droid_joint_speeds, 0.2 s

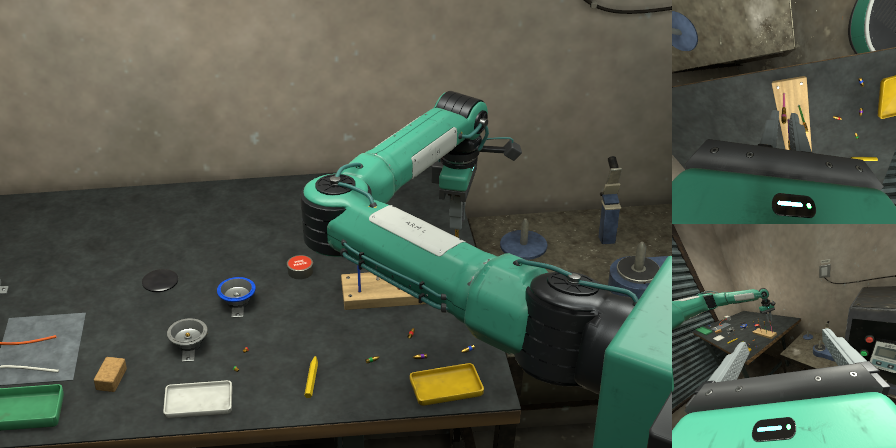R joints 29 22 -1 134 -92 73 -16, 467 -105 393, 29 96 -7, 96 -28 4, 110. L joints 76 79 -78 83 -93 87 -69, 536 636 146, 0 0 -100, -96 -29 0, 16. Torso joints 653. Camera -932 -113 1280, 68 47 -57, 54 -84 -4

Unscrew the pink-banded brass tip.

[0.00, 0.00, 0.00, 0.00, 0.00, 0.00, 0.00, 0.00, -0.07, 0.00, 0.07, 0.00, -0.01, 0.00, -2.21, 0.86, 0.000]
